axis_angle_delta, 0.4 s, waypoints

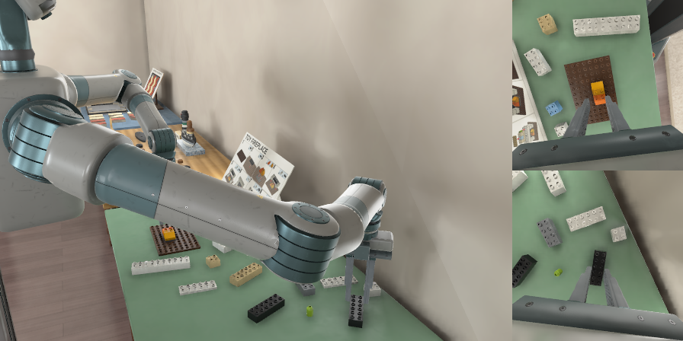R 657 -372 53, 0 0 -100, 72 -70 0, 29. L 406 220 66, 0 0 -100, -98 22 0, 37. Base. Camera 19 -996 675, 47 81 -34, 86 -50 0

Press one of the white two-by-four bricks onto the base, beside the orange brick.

right position: 0.0 0.0 0.0
left position: 3.9 -4.9 0.7; rotation: 0.01 0.01 -1.00 23.3; gripper: 8.3
base: 0.0 0.0 0.0
